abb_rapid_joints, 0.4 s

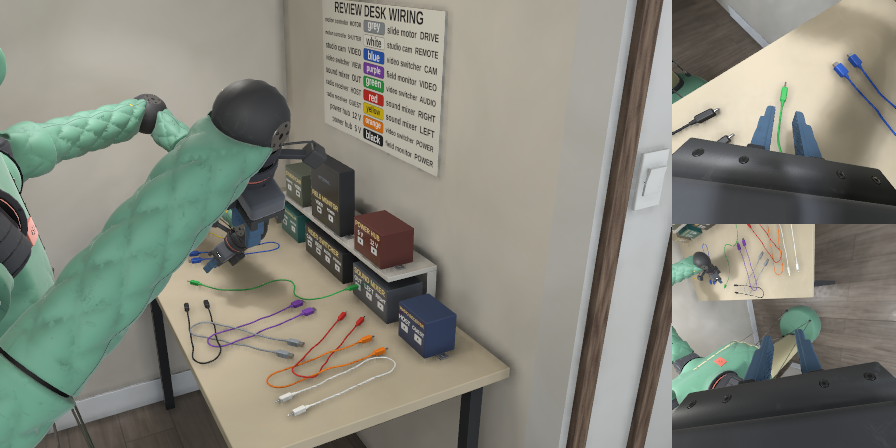R joints 120 100 -83 117 -48 105 -155, 437 -566 546, 8 52 -85, 16 -85 -50, 30. L joints 94 41 -122 112 -85 105 -162, 584 284 78, -42 57 -70, 80 60 0, 25. Torso joints 710. Base. Camera 199 -1352 890, 40 83 -39, 90 -44 -1
T_ROB_R: MoveAbsJ [119.7,99.9,-82.6,116.9,-48.5,105.4,-154.6], vmax, fine, tool0;
T_ROB_R: g_MoveTo 30.0;
T_ROB_L: MoveAbsJ [93.9,41.0,-121.9,112.1,-85.2,104.6,-162.4], vmax, fine, tool0;
T_ROB_L: g_MoveTo 24.8;
Set_torso [710.4];
Set_base [0.0,0.0,0.0];

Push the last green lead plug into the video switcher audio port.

T_ROB_R: MoveAbsJ [119.7,99.9,-82.6,117.0,-48.5,105.4,-154.5], vmax, fine, tool0;
T_ROB_L: MoveAbsJ [93.1,42.8,-122.9,113.2,-87.2,103.7,-162.5], vmax, fine, tool0;
